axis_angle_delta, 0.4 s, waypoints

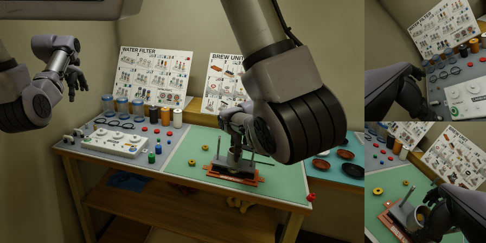R 260 -380 101, -1 3 -100, 99 -13 -1, 69, tips 15 4 125, 24 88 126, 5 88 125, -11 41 63, -27 38 57. L 436 224 236, 0 0 -100, -100 0 0, 96, tips 15 12 123, 26 -105 124, 5 -106 125, -16 -106 122, -40 -102 103. Base. Camera -415 -207 569, 88 2 -47, 3 -100 1

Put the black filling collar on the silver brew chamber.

right position: 0.0 0.0 0.8; gripper: 6.9; thumb: 0.0 0.1 0.0; index: 0.0 0.1 0.0; middle: 0.0 0.1 0.0; ring: 0.0 0.0 0.3; little: 0.0 0.0 0.2
left position: 0.0 0.0 0.0
base: 0.0 0.0 0.0
